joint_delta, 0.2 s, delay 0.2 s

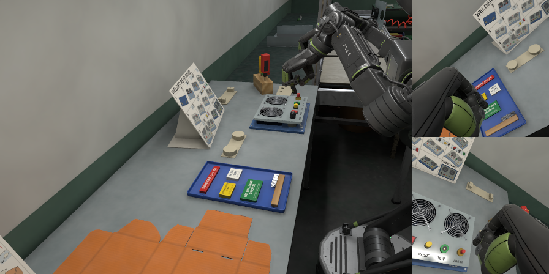R joints 109 70 -77 126 78 -98 66, 413 -296 289, 0 -1 -100, 97 -26 1, 0, tips 21 44 80, 17 48 125, 6 44 75, -10 40 66, -23 39 59. L joints 110 67 -69 122 88 -98 54, 401 264 330, -1 -1 -100, -100 1 1, 0, tips 21 -44 81, 17 -48 125, 6 -44 74, -10 -40 66, -23 -39 59. Torso joints 420. Base. Camera 313 1245 690, 34 -82 -47, -94 -35 -7

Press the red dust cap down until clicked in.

R529480548465585515373500t500500501i500501500m500500500r501500500l500500500 Lt500500500i500500500m500499500r500500500l500500500 B500500500
